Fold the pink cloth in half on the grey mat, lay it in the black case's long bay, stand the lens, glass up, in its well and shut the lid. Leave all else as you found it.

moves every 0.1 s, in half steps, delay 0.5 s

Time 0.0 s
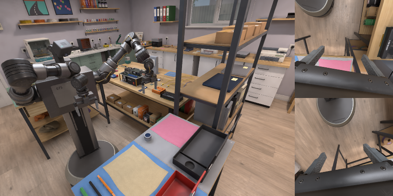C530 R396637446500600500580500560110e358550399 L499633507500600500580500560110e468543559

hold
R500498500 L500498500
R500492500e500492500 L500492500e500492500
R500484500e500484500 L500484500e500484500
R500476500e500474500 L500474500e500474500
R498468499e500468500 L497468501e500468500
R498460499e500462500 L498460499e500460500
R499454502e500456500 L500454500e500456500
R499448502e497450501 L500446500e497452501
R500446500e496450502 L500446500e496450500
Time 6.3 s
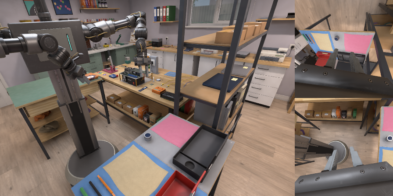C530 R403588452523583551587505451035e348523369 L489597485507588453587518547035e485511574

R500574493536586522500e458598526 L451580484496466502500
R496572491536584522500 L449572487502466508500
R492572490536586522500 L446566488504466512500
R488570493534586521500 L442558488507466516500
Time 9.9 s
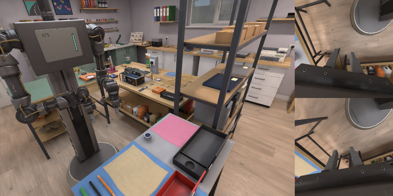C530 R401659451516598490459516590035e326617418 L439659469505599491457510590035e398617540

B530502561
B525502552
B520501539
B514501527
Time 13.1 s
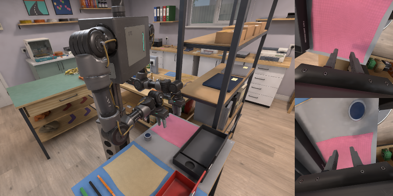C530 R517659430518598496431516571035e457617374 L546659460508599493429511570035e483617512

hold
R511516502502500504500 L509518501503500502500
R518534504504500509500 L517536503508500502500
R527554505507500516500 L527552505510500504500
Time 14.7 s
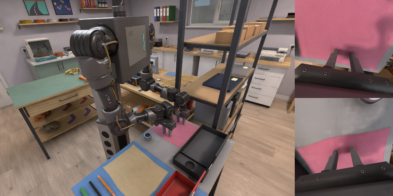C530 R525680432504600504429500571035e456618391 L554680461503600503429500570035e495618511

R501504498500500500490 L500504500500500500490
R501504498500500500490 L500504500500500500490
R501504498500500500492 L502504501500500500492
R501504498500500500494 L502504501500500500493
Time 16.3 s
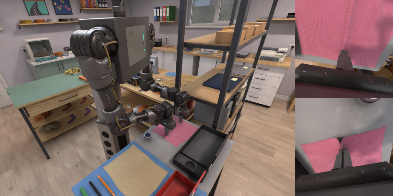C530 R525679432503600504430500571002e456618391 L554677461503600503430500571006e495618511

hold
hold
L500504500500502500490
R500500500500502500500 L500504500500502500490
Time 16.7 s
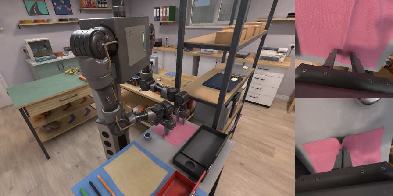C530 R525678432504600504430500571002e456618391 L554679461503600503429500570041e495618511

L500504500500502500490
L500504500502502501490
L500504500502500501490
L500504500500500500490
L499504502500500500490
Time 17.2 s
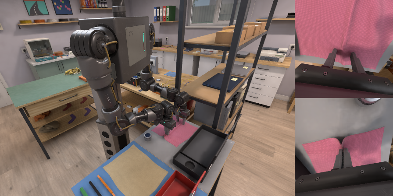C530 R525678432504600503430500571002e456618391 L554680461503600503430500571041e495618511

L498504503500500500490
L499504502500500500493
L499504502502500501494
hold
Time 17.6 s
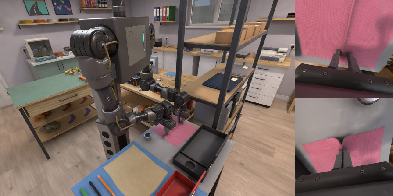C530 R525678432504600503430500572002e456618391 L554680461503600503430500571022e495618511

hold
hold
R500488500 L500492500
R500476500 L500480500
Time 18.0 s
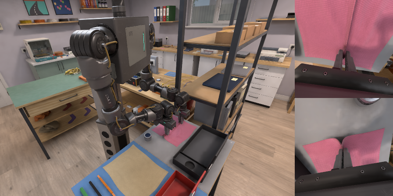C530 R525678432504600503430500572002e456618391 L554680461503600503430500571008e495618511

R500472500 L500474500
R498478499 L499476502
R498486499 L499486502
L500494500
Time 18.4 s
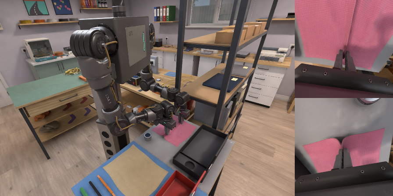C530 R525678432504600503430500572002e456618391 L554679461503600504430499571008e495618511

hold
hold
hold
hold
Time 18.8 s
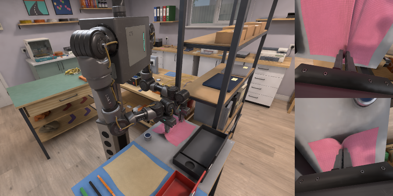C530 R525673432504600504430500572002e456618391 L554675461503600504430499571008e494618511

R495484509502500497500 L494480506495500492500
R488466516505498491500 L485460512490500487500
R478446524508498486500 L475440522485500482500
R471434532508498484500 L468428530485498479500
R466426536508500484500 L464422536488498481500e448482569
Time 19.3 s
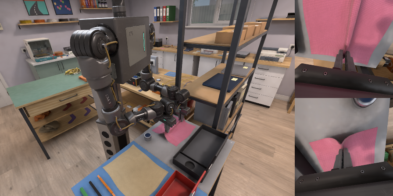C530 R525673432504600503430500572002e455618391 L554675461503600504430499571008e494618511

R466426536508500486500 L464424536491500485500e455480562
R474438526507500488500 L474436526495500490500
R487458513502500492500 L487454513497500493500
R510494492498500499500 L511494490502500501500
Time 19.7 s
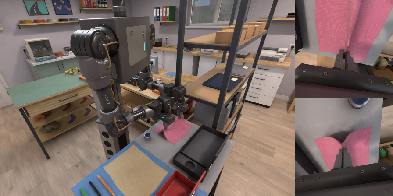C530 R523667434509599507430501571002e452618389 L552668463510599498430509571008e489617517

R531530469493500507500 L531530469505500508500
R540552459493500512500 L543550456507500511500
R543554456491500511500 L543554456506500513500
R542554458491500511500 L542552458506500513500
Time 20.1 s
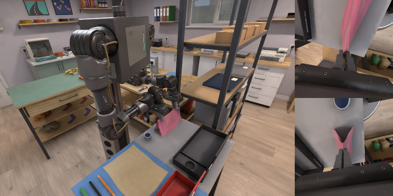C530 R516652441519597512430505571002e450618383 L545653470522597491431522569008e480614530

R542552458491500511500 L540552459507500511500
R540552459491500511500 L541550457507500511500
R542550458489500510500 L541550457507500511500
R541546460485500512500 L541546460509500512500
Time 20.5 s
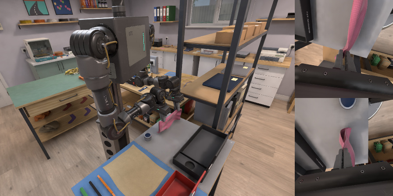C530 R521656437516598509430505571002e452618385 L549656465519598493431518570008e485616523

R537540462485500512500 L537542462510500513500
R531532469487500510500 L531532469510500513500
R524524477489500510500 L522524476507500511500
R512512488 L513512487505500508500
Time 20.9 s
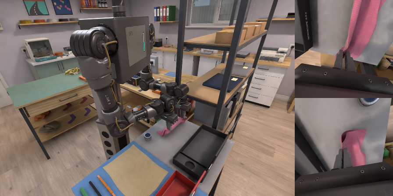C530 R529666428509600503429504571002e457618389 L558667457510600498429508570008e495618510

R503504495496500502500
hold
hold
R500500500
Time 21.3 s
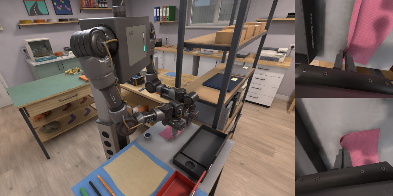C530 R537675421500600493429505570002e467616389 L565675450500600505429497571008e507617499

R500500500500500500520 L500500500498500499514
R501500498 L503500499
R502500497 L504500498
R507500493 L507500493
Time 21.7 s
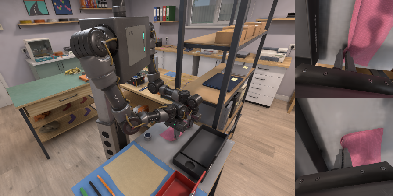C530 R538677419498599490429505570002e471615389 L567677448496600507429493570008e510617495

R512500488 L510500487
R520498479 L519496481
R521490478504500498500 L521490478498500499500
R512472488510500492500 L512472488496500495500
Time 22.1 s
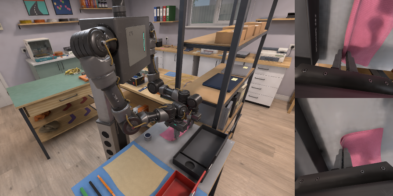C530 R538677419498599490429505570006e471615389 L567677448497600506429494570020e510617495

R496462502515500488500 L497460501495500492500
R484472514517500492500 L483472516495500492500
R479490520517500496500 L479490520495500492500
R487500513511500497500 L486502515
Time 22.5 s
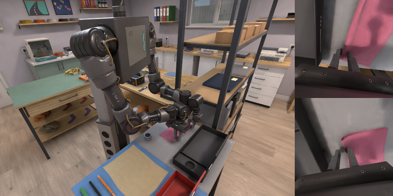C530 R541677417497599490429505570022e472615389 L569677446497600506429494570022e513616493

R497502505
hold
L501500498
hold
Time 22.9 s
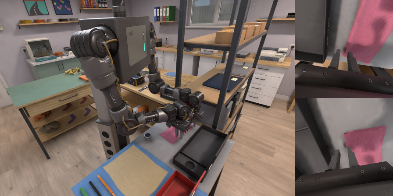C530 R541671416503600499429503570022e466616390 L570671445501600503429498571022e511617495

R497506501 L500506500
R497518501 L502518501
R498528499501500503500 L503528499
R498532499 L504530498
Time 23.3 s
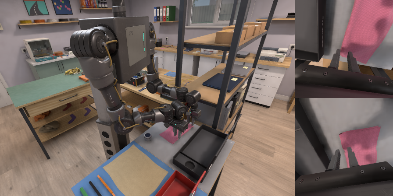C530 R540671418504600504429500570022e463617392 L568671447503600502429501571022e508617498

R500530500 L502530497501500503500
R498528499 L501528498
R498518499 L500520500
hold
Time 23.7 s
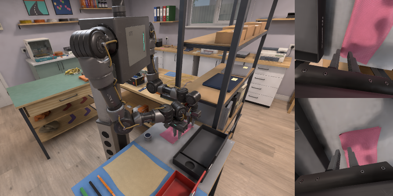C530 R539673418504600504429500570022e463617392 L568673447503600502429501571022e509617497

hold
hold
R500506500 L500504500
hold
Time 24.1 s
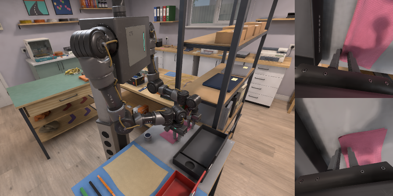C530 R539679418503600504429499570022e464617392 L569679446502600502429500571022e510617496

R498504499
L500506500
hold
L499506502500500500497
L500506500500500500490
L500506500500500500490
L500506500498500499505
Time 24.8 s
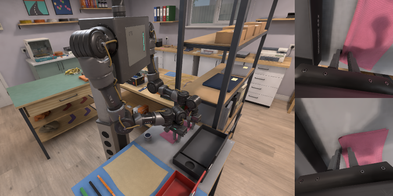C530 R539679418503600504429499570022e464617392 L569679446502600502429500570022e510617496

R500504500
hold
hold
hold
R498504499500502500478 L499506502501502498479
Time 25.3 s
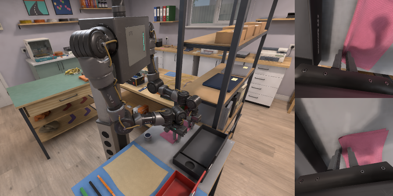C530 R539679418503600504429499570022e464617392 L569679446502600503429499570013e510617496

hold
L499506502500502500500
hold
hold
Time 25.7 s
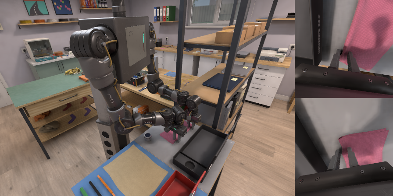C530 R539679418503600504429499570022e464617392 L569679446502600502429500570021e510617496

hold
hold
hold
hold
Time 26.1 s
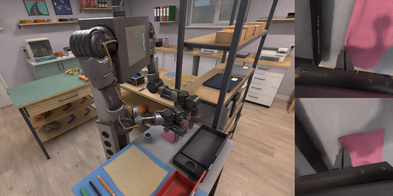C530 R539679418503600504430499571002e463617392 L569679446503600502430500571002e510617496

R501480498500500496500 L499482502497500498500
R503452499499500490500 L499454502494500494500
R502422501499500486500 L499422502490498489500
R501404498501500484500 L498404496490498487500
R507398485502500482500 L503398488488498485500
R515400472502498482500 L510398476485498486500
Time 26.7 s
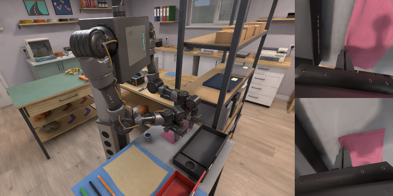C530 R539679418503600504430499571002e463617392 L569679446503600502430501571002e510617496

R524408456500498481500 L519406462485496486500
R532414444498498480500 L525416447483496485500
R535436435497498482500 L531438442483498485500
R538464434497498482500 L532464440485498486500
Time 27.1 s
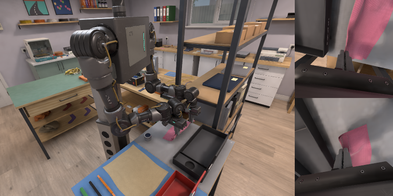C530 R539663418513599505430506571002e459617390 L569663446510599495430511570002e505618499

R537514448497500486500 L533512450488498488500
R535556458497500489500 L533558462493498493500
R535574463495500492500 L534576467494500494500
R537570462494502494500 L536572464494500494500
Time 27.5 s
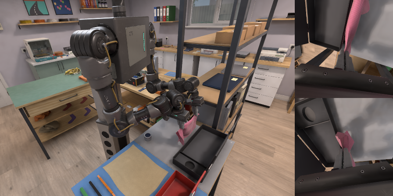C530 R543647410525597505430514570002e458618388 L572647439520597486430524567002e507617498

R540562459493502496500 L540564461494500494500
R542558458495502497500 L544560459494500494500e532490475
R543556456495502497500 L544558459496500495500e537488474
R543554456495502497500 L544556459496500495500e538484469
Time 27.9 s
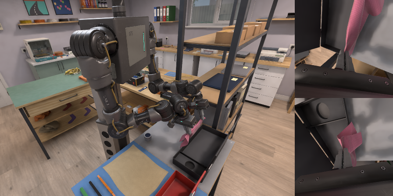C530 R552649398535594504431522569002e459618387 L580650428527594479431534564002e512616494

R542552458495502497500 L542554458495500497500
R540546461495500497500 L538550460
R534538467495500497500 L533540466500500500500
R528528473 L527530475502500501500
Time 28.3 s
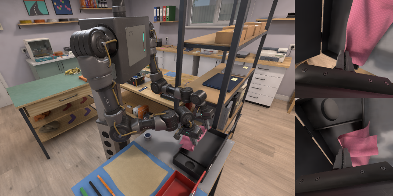C530 R560662390537593500433527569002e462617380 L588662420531592476433539563002e516615491

R514516485 L516516486
L505506496
hold
hold
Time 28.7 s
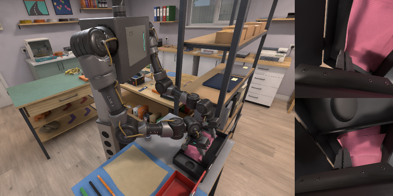C530 R569672382539592496434531568002e470615376 L596673412532591474433541562002e524611483

R500500500
R503500499500500500516 L500502500500500500516
R504500498 L501502498
R503502499 L502500497
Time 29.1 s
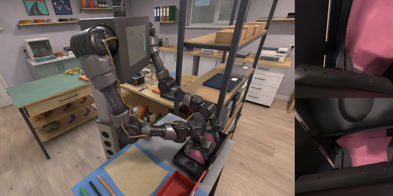C530 R572675379539592495434532568002e473614374 L600676410532591475433541562002e529608478

R503502499 L503498495
R504500498 L505496496
R510496492499500502500 L510494492501500498500
R510488492 L510488492502500497500
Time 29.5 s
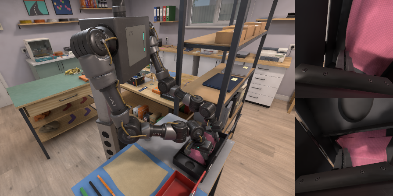C530 R572675379539592495434532568002e473614374 L599676410532591475433541562002e529608478

R502468501 L500468500498500496500
R486448515503500499500 L487448513493500496500
R472432527 L472432527493502496500
R463428534503500499500 L463428534495502497500
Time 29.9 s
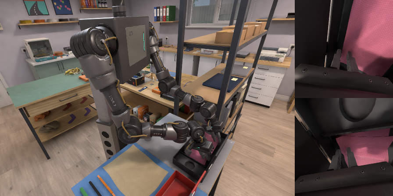C530 R572675379539592495434532568018e474614374 L600675409532591475433541562018e529607477

R467442531 L467440531497500498500
R477458521 L476458523
R491480511 L489480510
L498494503500500500500
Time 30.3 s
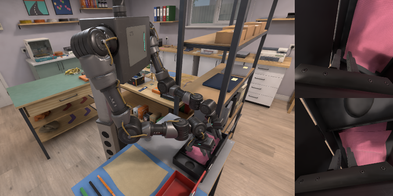C530 R572668380539592496434531568018e474614374 L600668410534590473434544562018e528609479

hold
hold
R494498501502498501540 L496498502500500500540
R477500511503498507540 L484498511503500502540
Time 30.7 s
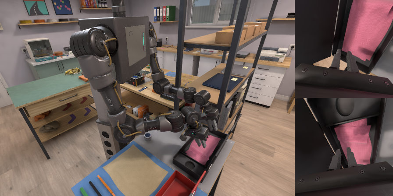C530 R566657385539592497434531569018e468616377 L593657415536589471435546561018e520613486

R452502525504498512540 L466498524507500507540
R424504540504498517540 L446496538510500511540
R403504551506500520534 L433494548512500515537
R394506557506500520500 L433494552512500515500
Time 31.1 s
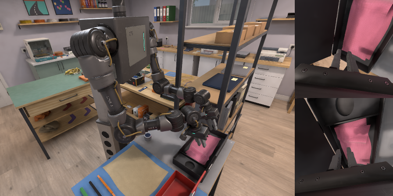C530 R566657385539592497434530569018e468616377 L593657415536589471435546561018e520613487

R393508556505498519500 L437494553510500513500
R393512556501498517500 L446496554510500511500
R395514556499500513500 L453498553510500511500
R394514557498500511500e436500463 L456498553508500510500
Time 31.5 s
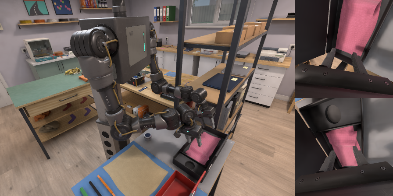C530 R554657391530595500430522568059e463617382 L586656421531592475433540563055e516615490

R394516557498500511500 L459498552506500509500
R395516556498500511500 L460498553507500507500e459504522
R397516557498500511500 L461498551507502507500e458502519
R401516554499500509500 L462498550505500508500e461502521
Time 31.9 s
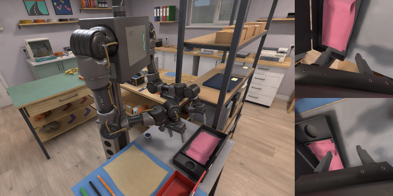C530 R533659402519598502428512568072e450618386 L574655431523596482430529565070e509617496

R408514551498500508500 L465498546505500508500e466502521
R424512540499500506500 L471498539506500506500
R444508529500500504500 L481500528
R474504515 L492500514
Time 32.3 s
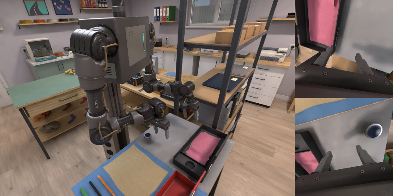C530 R512662413512599500427508568072e438618378 L565654442517598486429522567070e502618501

R491502506501500503500 L497500505
L500500500
R500500500
hold
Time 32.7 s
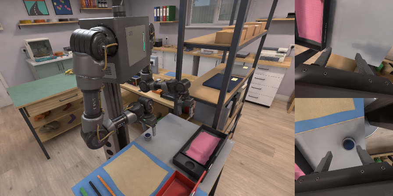C530 R494664422507600499427506568072e434617370 L558654450513599489428517568070e494618505

R500512500501500503500
R500532500501500506500
R500546500500500507500
R502546501500502507500
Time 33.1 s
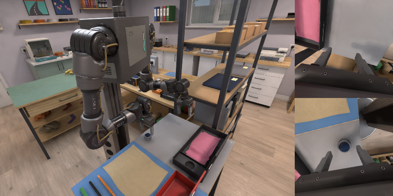C530 R492665423506600499427505568072e433616370 L557654452513599490428516568070e493618506

R502534501501500506500
R500518500
hold
hold
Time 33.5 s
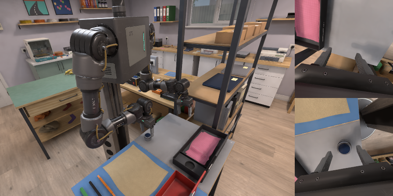C530 R492669423503600499427503568072e432616372 L557654452513599490428516568070e493618506

hold
R500500500500500500493
hold
R500500500500500500493
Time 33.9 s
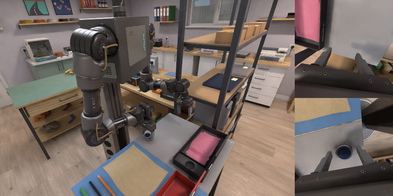C530 R492675423500600500427500568072e432617374 L558654452513599490428516568070e493618506

R500500500500500500493
R500500500500500500493
R500500500500500500493
R500498500500500500493
R500498500500500500493
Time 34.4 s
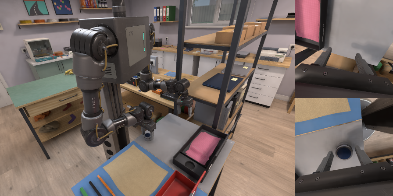C530 R492675423500600500427500568065e432617374 L557654452513599490428516568070e493618506

R500500500500500500493
hold
hold
R500500500500500500493
